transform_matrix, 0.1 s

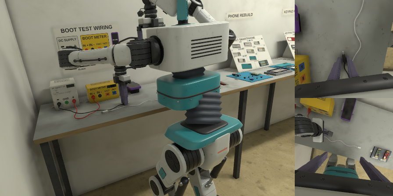R 305 9 299, 0 0 -100, 0 -100 0, 128. L 395 174 19, 0 0 -100, -100 -6 0, 22. Base. Camera -615 603 424, 81 -47 -34, -52 -85 -8
right matrix: 1.000 0.000 0.000 0.305 0.000 -1.000 0.000 0.009 0.000 0.000 -1.000 0.299; gripper: 0.128
left matrix: 0.060 -0.998 -0.003 0.395 -0.998 -0.060 -0.001 0.174 0.001 0.003 -1.000 0.019; gripper: 0.022
base: 0.000 0.000 0.000

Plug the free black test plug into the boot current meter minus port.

left matrix: 0.059 -0.998 -0.002 0.395 -0.998 -0.059 -0.001 0.174 0.001 0.002 -1.000 0.015
base: 0.000 0.000 -0.001
